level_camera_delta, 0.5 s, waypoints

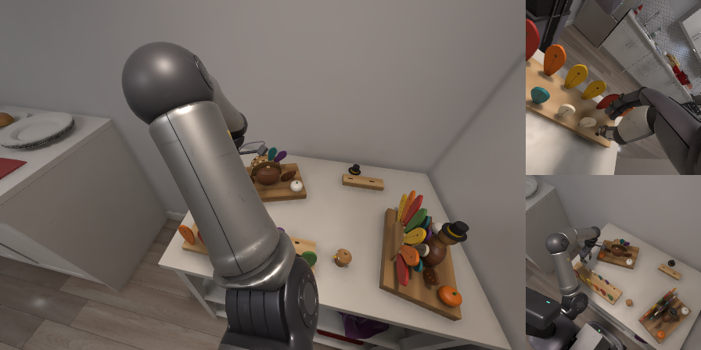R -102 451 359, 2 100 -2, -44 -1 -90, 19, tips 12 24 105, 20 55 105, 5 55 105, -9 34 56. Base. Head -78 45. Camera 1455, 0 71 71, 100 0 0

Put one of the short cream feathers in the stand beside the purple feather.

R485541483502473503501t500500500i500500500m500500500r500500500 B500500500
